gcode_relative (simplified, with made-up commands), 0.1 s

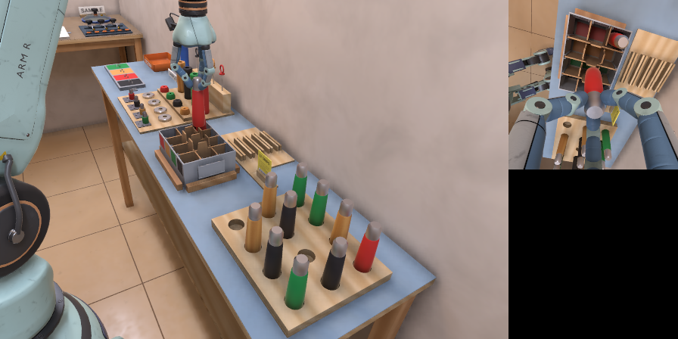R 474 137 214, -1 -1 -100, 79 -61 0, 18, tips 0 -15 146, 15 9 146, -15 9 146. Base. Camera -93 -438 518, 68 47 -57, 60 -80 5

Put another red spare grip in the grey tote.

G91 G1 X5.6 Y18.8 Z-4.3 A0.0 B0.0 C0.0 S3.3
